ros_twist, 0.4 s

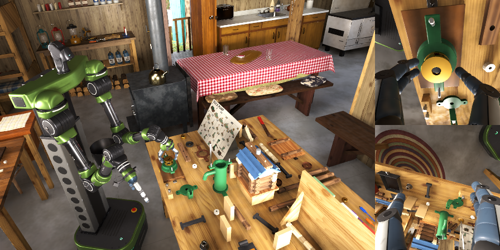R 522 -368 251, 29 1 -96, -69 69 -21, 126, tips 0 -75 146, 12 74 147, -12 74 147. L 533 79 89, -1 -1 -100, 95 33 -1, 71, tips 0 44 145, 12 -44 147, -12 -44 147. Base. Camera 978 -1189 1190, -20 82 -54, 98 19 -7

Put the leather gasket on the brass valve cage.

right_twist: {linear: {x: 0.000, y: 0.000, z: 0.000}, angular: {x: 0.00, y: 0.00, z: 0.00}}
right_gripper: {position: 0.126}
right_thumb: {thumb_x: 0.000, thumb_y: 0.000, thumb_z: 0.000}
right_index: {index_x: 0.000, index_y: 0.000, index_z: 0.000}
right_middle: {middle_x: 0.000, middle_y: 0.000, middle_z: 0.000}
left_twist: {linear: {x: 0.062, y: 0.060, z: 0.123}, angular: {x: -0.01, y: 0.03, z: 0.12}}
left_gripper: {position: 0.110}
left_thumb: {thumb_x: 0.000, thumb_y: 0.040, thumb_z: 0.000}
left_index: {index_x: 0.000, index_y: -0.038, index_z: 0.000}
left_middle: {middle_x: 0.000, middle_y: -0.038, middle_z: 0.000}
cmd_vel: {linear: {x: 0.000, y: 0.000}, angular: {z: 0.000}}
